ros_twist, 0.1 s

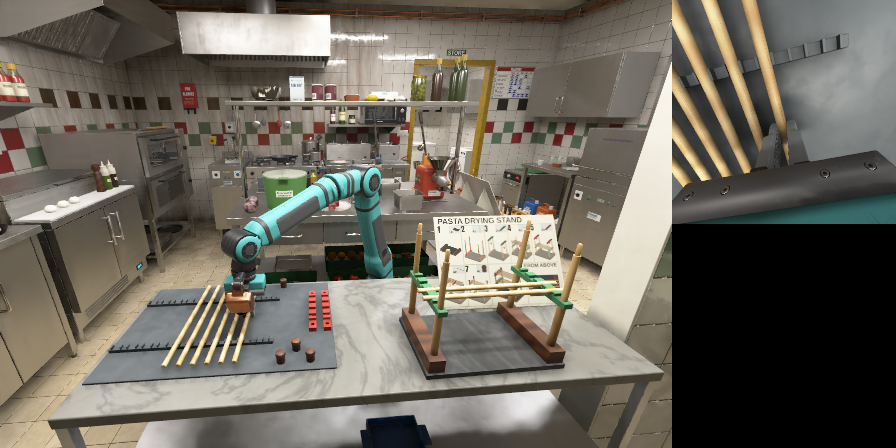R 334 -667 22, 0 0 -100, 34 94 0, 11. Base. Camera 1146 -753 589, -85 40 -34, 42 91 0

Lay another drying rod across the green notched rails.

twist: {linear: {x: 0.002, y: 0.001, z: 0.073}, angular: {x: 0.00, y: 0.00, z: 0.00}}
gripper: {position: 0.006}
cmd_vel: {linear: {x: 0.000, y: 0.000}, angular: {z: 0.00}}
